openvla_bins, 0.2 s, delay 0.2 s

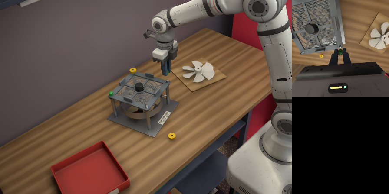R 84 -107 1234, 9 74 66, 58 -58 57, 15. Camera 941, -9 -74 -66

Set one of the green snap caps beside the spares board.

139 111 140 128 131 131 0
